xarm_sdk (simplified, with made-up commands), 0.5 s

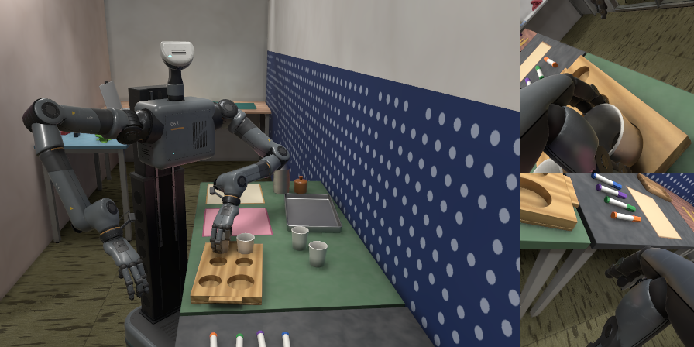R 417 -440 57, 0 0 -100, 100 0 0, 96, tips 17 -13 122, 29 106 123, 6 107 125, -18 107 121. L 414 -92 56, 0 0 -100, -48 88 0, 63, tips 17 -5 124, 27 -85 125, 6 -85 125, -13 -42 58. Base. Camera 1403 -943 736, -65 69 -31, 72 69 2
right.set_servo_cartesian([417.2, -440.3, 56.6, -179.9, 0.0, 90.0])
right.set_gripper_position(850)
right.move_thumb(16.8, -12.7, 121.9)
right.move_index(29.1, 106.0, 123.5)
right.move_middle(5.6, 107.0, 124.6)
right.move_ring(-18.0, 106.8, 121.1)
left.set_servo_cartesian([413.9, -92.4, 56.4, -179.8, -0.2, -151.5])
left.set_gripper_position(560)
left.move_thumb(16.7, -5.3, 123.6)
left.move_index(27.1, -85.5, 125.1)
left.move_middle(5.6, -84.5, 125.0)
left.move_ring(-13.4, -41.8, 57.5)
base.move(0.0, 0.0, 0.0)

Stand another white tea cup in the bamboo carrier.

right.set_servo_cartesian([417.2, -440.3, 56.6, -180.0, 0.0, 90.0])
left.set_servo_cartesian([414.0, -92.0, 68.4, -179.8, -0.2, -151.5])
left.set_gripper_position(654)
left.move_thumb(16.7, -1.6, 123.5)
left.move_index(27.8, -91.9, 125.0)
left.move_middle(5.6, -91.7, 125.0)
left.move_ring(-13.2, -40.0, 66.3)
base.move(-0.2, 0.0, 0.0)
